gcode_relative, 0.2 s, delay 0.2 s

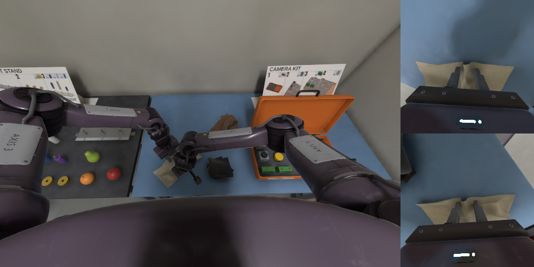R 353 71 15, 16 14 -98, -67 74 0, 30. L 418 127 16, -15 -14 -98, 66 -75 0, 33. Base. Head -3 58. Camera 123 -2 725, 52 -3 -85, -5 -100 0

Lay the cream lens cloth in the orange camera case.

T1 G91 G1 X0.0 Y0.6 Z0.1 A0.0 B0.0 C0.0 S29.8
T2 G91 G1 X-0.5 Y-0.1 Z0.1 A0.2 B-0.1 C0.0 S28.9
